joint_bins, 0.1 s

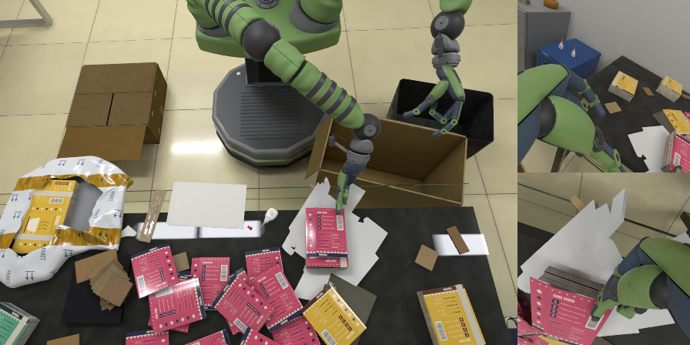R joints -32 91 20 47 86 -62 102, 778 202 60, 95 -28 -14, -13 4 -99, 0, tips 16 40 145, 15 55 145, 6 34 70. L joints 90 21 69 128 -2 -15 19, 598 412 235, 54 -55 -64, -71 -70 0, 48, tips 15 4 144, 15 -85 144, 7 -33 81. Torso joints 395. Camera 1098 14 1035, -42 -5 -91, 0 100 -5

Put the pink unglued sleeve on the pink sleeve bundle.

128 128 128 128 128 128 128 0 128 119 129 127 134 130 128 128 132 128 128 128 128 128 128 128 105 128 128 128 128 128 128 128 128 128 128
